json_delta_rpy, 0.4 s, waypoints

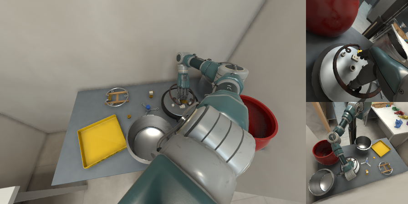R 273 -558 124, -4 4 -100, -70 71 6, 95, tips 14 -7 125, 21 104 125, 3 103 126, -12 106 122, -28 105 102. Base. Head -48 56. Camera 100 -60 733, 37 -41 -83, -74 -67 0

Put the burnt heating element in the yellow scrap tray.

{"arm": {"position": {"x": -0.4, "y": -0.3, "z": 3.5}, "rotation": {"roll": 0.7, "pitch": 0.1, "yaw": 0.1}, "grip": 1.00, "thumb": {"thumb_x": 5.4, "thumb_y": -31.7, "thumb_z": -14.9}, "index": {"index_x": 0.0, "index_y": 4.0, "index_z": -1.0}, "middle": {"middle_x": -2.5, "middle_y": 32.6, "middle_z": -13.1}, "ring": {"ring_x": 0.0, "ring_y": 6.9, "ring_z": -2.0}, "little": {"little_x": 0.1, "little_y": 0.2, "little_z": -0.1}}, "base": {"forward": 0.0, "left": -0.1, "turn_left": 0.0}, "head": {"pan": 0.1, "tilt": 0.0}}
